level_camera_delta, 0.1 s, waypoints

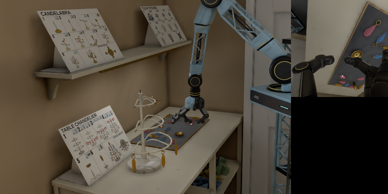R 255 672 1878, -1 99 14, -98 -4 20, 27, tips 0 -27 158, 30 124 157, 0 24 161, -30 125 157. Base. Camera 788, -1 26 97, 100 5 0

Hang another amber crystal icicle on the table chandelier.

R513506556511474500499t500501500i500500500m500499500r500500501 B500500500
